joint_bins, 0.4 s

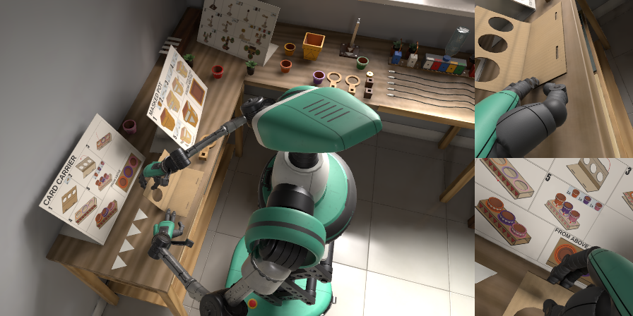R joints 42 31 -64 91 16 -57 69, 541 -60 866, 9 19 -98, 99 -6 8, 13, tips 16 47 122, 24 76 125, 6 73 125, -10 41 66, -21 39 59. L joints 27 30 -52 76 73 -45 -56, 436 76 743, 3 -4 -100, -29 96 -4, 47, tips 52 -87 76, 25 -142 99, 3 -155 100, -10 -38 59, -21 -38 55. Torso joints 353. Base. Camera 45 567 2153, 13 -54 -83, -97 -23 0

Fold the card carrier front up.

128 128 128 128 128 128 128 0 130 143 119 127 118 125 127 117 124 128 128 125 129 128 126 128 128 128 128 128 128 128 82 128 128 128 132 132 130 132 126 127 128 128 128 128 128 128 128 128 128 128
